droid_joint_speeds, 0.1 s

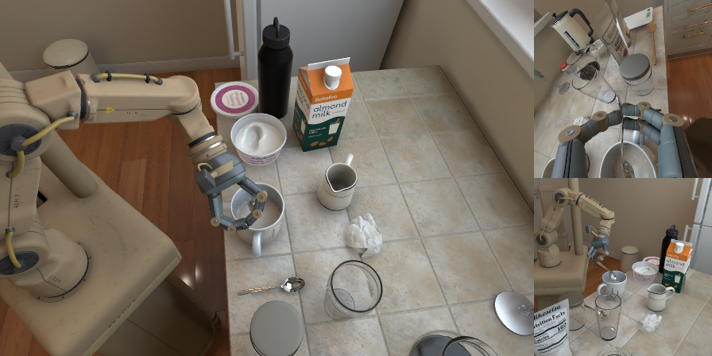R joints -72 23 95 -85 89 -156, 333 250 193, 78 -25 -57, -51 -78 -36, 0, tips 0 -7 108, 10 4 109, -10 4 109. Torso joints 458. Camera 488 89 680, -33 44 -84, 79 61 1

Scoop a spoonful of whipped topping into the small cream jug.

[0.00, 0.00, 0.00, 0.00, 0.00, 0.00, 1.00, 0.000, 0.000, 0.000, 0.000, 0.000, 0.000, 0.000, 0.000, 0.000, 0.000]
